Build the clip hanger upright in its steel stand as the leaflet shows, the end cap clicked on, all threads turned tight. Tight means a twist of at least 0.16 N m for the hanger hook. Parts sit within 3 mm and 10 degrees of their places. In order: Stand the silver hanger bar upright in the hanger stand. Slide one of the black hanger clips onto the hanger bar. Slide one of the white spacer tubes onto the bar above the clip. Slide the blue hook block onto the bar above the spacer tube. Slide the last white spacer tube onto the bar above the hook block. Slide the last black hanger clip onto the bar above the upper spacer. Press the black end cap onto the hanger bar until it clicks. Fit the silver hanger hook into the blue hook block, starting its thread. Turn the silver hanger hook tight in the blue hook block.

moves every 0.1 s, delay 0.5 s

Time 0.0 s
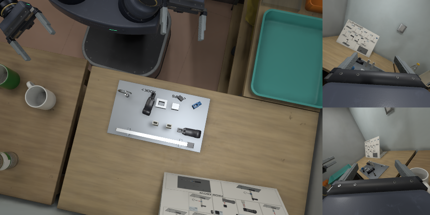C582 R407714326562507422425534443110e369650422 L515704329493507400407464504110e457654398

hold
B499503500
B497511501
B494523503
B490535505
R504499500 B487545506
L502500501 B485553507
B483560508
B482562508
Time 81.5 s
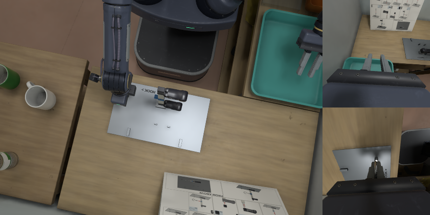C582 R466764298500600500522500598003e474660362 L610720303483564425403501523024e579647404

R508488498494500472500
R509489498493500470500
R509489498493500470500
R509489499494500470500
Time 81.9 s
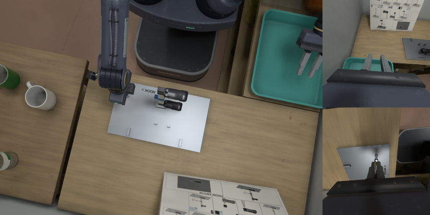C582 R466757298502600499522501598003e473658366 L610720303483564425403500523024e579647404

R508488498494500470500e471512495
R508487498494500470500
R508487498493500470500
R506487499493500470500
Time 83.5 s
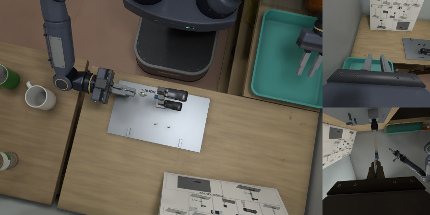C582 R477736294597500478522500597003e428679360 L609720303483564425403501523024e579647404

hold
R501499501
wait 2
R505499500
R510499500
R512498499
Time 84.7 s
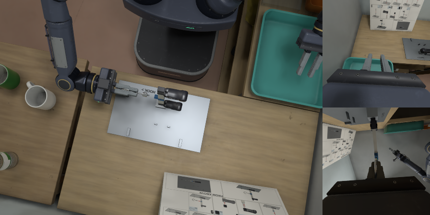C582 R480736294597500478522500597003e429678359 L609720303483564425403501523024e579647404

R507500499
R506499500
R504499501
hold
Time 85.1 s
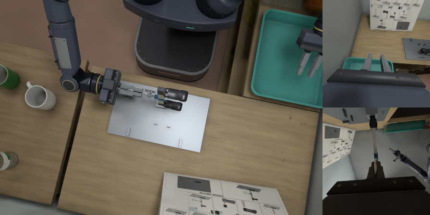C582 R484736293597500478522500597003e430678359 L609720303483564425403501523024e579647404

hold
R500499500511500497500
R500499500524500494500
R501499501538500491500
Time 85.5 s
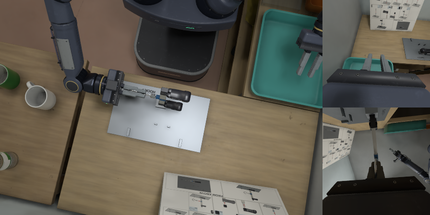C582 R486736292597500478522500597003e431678358 L609720303483564425403501523024e579647404

R501499501547500489500e507498497
R501499501551500489500
R501499500551500489500
R500499500552500488500
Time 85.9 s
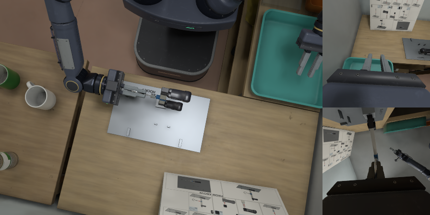C582 R486736292597501478522494597003e431678358 L609720303483564425403501523024e579647404

R501499501553500488500e507499496
R501499501553500489500
R501500501553500489500
R501500501553500488500
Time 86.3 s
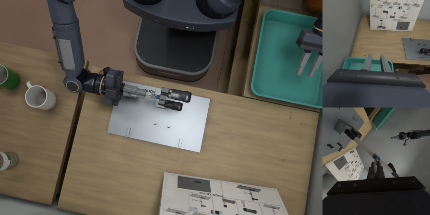C582 R486736292597501477516428567003e433677357 L609720303483564425403501523024e579647404

R501500501553500488500e506500496
R501500501553500488500
R501500501553500488500
R501500501553500489500
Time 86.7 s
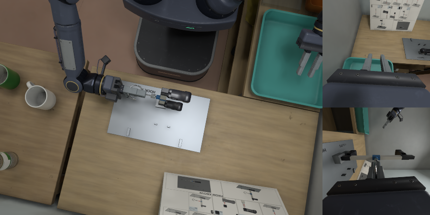C582 R486736292597501478503400508003e436676356 L609720303483564425403501523024e579647404

R501499501554500489500e507499497
R501499501552500489500
R501500501553500488500
R501500502553500488500
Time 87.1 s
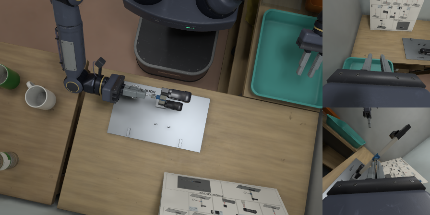C582 R486736292598500478484430430003e437676355 L609720303483564425403501523024e579647404

R501499502552500489500e506500497
R501499501554499489500
R501499501554499488500
R501499501553500488500
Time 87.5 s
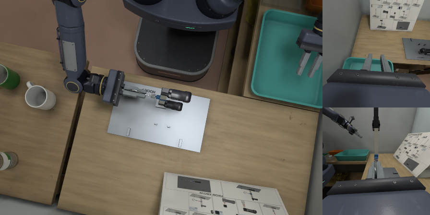C582 R486736292598500478478502402003e440676354 L609720303483564425403501523024e579647404

R501499501552500489500e506499498
R501499501553500489500
R501499501552500489500
R501499501553500488500
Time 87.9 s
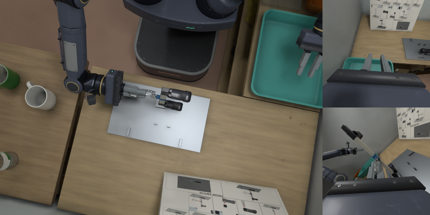C582 R486736292598500478485573433003e441676353 L609720303483564425403501523024e579647404

R500499501550500489500e505500498
R499499501531500493500
R497499501511500497500
R495499502
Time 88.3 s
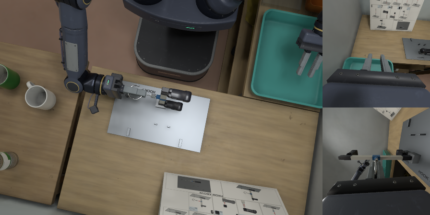C582 R486736292598500478499600493003e443675353 L609720303483564425403501523024e579647404

R494498502
R494498502
R495499502
hold
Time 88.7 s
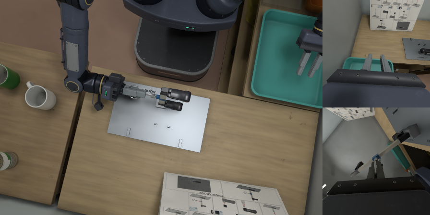C582 R486736292597500477513583555003e444675352 L610720303483564425403501523024e579647404

hold
hold
hold
hold
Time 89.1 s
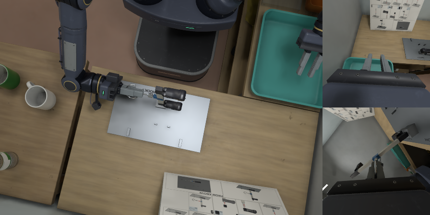C582 R484736293597500477513582555003e443675353 L610720303483564425403501523024e579647404

R499498501
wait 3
R502499501
R504499500500500500540
R503499500500500500540
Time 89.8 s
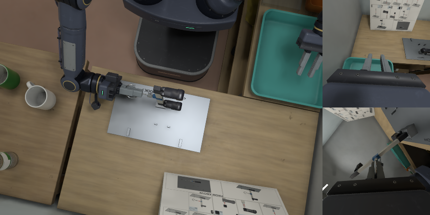C582 R483736293597500477513582555003e443675353 L610720303483564425403501523024e579647404

R501499501500500500540
R500500501500500499540
R500500501500500500538
R500500501500500500500
hold
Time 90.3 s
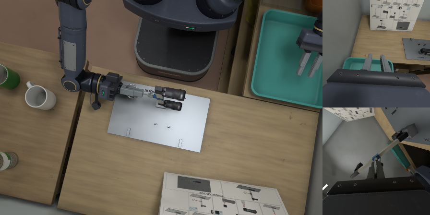C582 R484736293597500477513582555003e443675353 L609720303483564425403501523024e579647404

hold
hold
hold
R500499501496500501500
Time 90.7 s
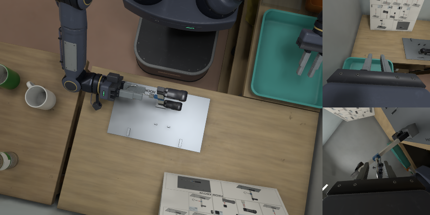C582 R485736293597500478513582555043e444675353 L609720303483564425403501523024e579647404

R500499501477500505500
R500500501457500509500
R499500501446500511500e497501500
R500499501445500512500
